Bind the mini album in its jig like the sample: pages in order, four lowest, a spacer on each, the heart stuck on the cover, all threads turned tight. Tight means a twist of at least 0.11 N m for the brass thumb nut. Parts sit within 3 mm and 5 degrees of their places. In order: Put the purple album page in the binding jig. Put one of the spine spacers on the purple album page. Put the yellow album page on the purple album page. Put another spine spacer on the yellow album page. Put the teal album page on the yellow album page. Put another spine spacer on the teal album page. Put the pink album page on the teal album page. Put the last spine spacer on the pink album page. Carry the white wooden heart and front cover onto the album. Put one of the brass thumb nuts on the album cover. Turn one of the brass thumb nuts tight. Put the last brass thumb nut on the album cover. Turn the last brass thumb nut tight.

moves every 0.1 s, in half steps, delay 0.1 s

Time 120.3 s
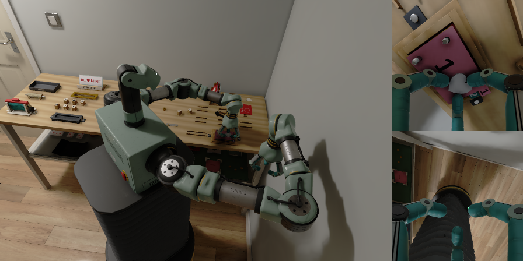C544 R578691393500600501461501408036t500474633i523513633m477513633e572645324 L558743491501600501515499599031t500524633i520489633m480489633e489677508

L496466501i501499500
L496460501498500501500
L489460505
L487466509
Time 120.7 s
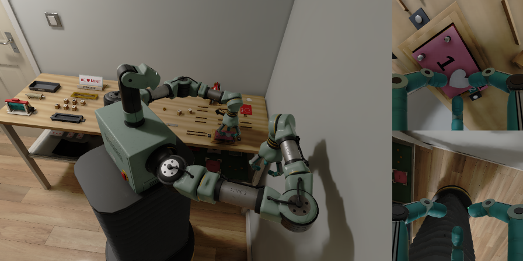C544 R578691393500600501461501408036t500474633i523513633m477513633e572645324 L558739491501600501515499599036t500526632i522487632m478487633e489675509

L485478511498500501500
hold
hold
hold
